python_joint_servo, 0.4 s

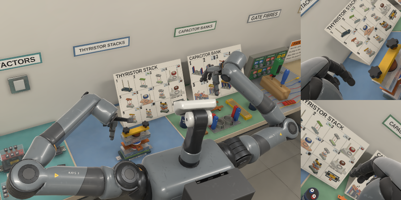R joints 11 84 29 129 86 -96 39, 460 -352 320, 0 0 -100, 100 0 0, 96, tips 17 -13 122, 29 106 124, 6 107 125, -18 107 121. L joints 115 108 -92 137 -82 61 -144, 399 153 241, 1 0 -100, -94 34 -1, 38, tips 17 -9 123, 27 -84 125, 6 -43 74, -13 -40 67. Torso joints 620. Base. Camera -465 414 1126, 70 -35 -62, -39 -92 7
right.servo_j([0.192, 1.468, 0.502, 2.250, 1.499, -1.675, 0.675])
right.gripper.move(0.096)
right.move_thumb(0.017, -0.013, 0.122)
right.move_index(0.029, 0.106, 0.124)
right.move_middle(0.006, 0.107, 0.125)
right.move_ring(-0.018, 0.107, 0.121)
left.servo_j([2.005, 1.884, -1.601, 2.392, -1.439, 1.064, -2.515])
left.gripper.move(0.038)
left.move_thumb(0.017, -0.009, 0.123)
left.move_index(0.027, -0.084, 0.125)
left.move_middle(0.006, -0.043, 0.074)
left.move_ring(-0.013, -0.040, 0.067)
torso.move(0.620)
base.move(0.000, 0.000, 0.000)

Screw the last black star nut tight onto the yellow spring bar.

left.servo_j([2.017, 1.926, -1.581, 2.417, -1.449, 1.115, -2.454])
left.move_thumb(0.018, -0.009, 0.123)
left.move_index(0.027, -0.083, 0.125)
left.move_middle(0.006, -0.044, 0.074)
left.move_ring(-0.013, -0.040, 0.066)
base.move(0.000, 0.000, 0.001)
